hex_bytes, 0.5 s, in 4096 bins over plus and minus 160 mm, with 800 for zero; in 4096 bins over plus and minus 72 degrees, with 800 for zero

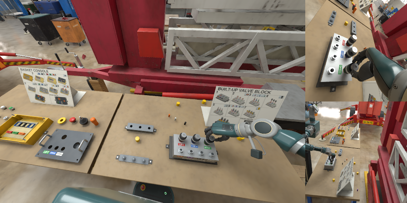R 321 548 212, 0 100 2, -87 -1 49, 24, tips 14 26 124, 24 65 126, 6 65 126, -10 42 56, -22 42 51. Base. Camera 697, 0 76 66, 100 0 0

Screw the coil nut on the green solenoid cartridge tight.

7FD80B8017EE80D1B9AE180C7FA7FF7F484D7F480D8417F98057F283D7FD7DF854800800800
